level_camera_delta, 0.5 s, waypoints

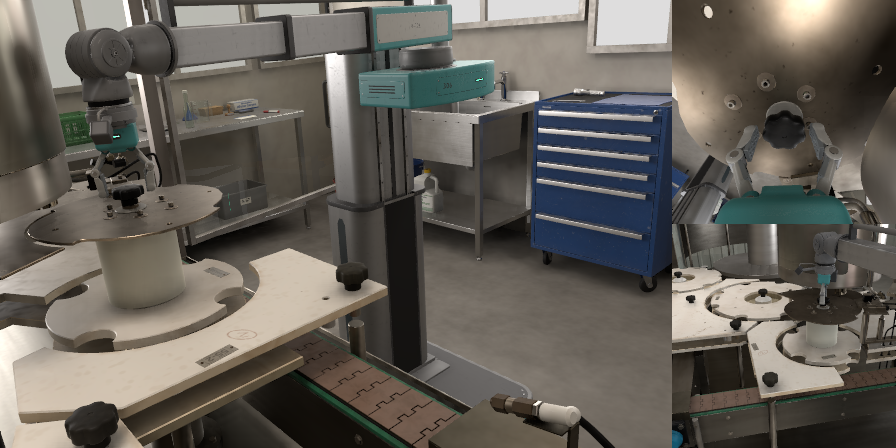R -330 200 837, 1 100 0, -97 1 -24, 55. Camera 371, -3 32 95, 100 8 0

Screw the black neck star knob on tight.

R500500500499415500482
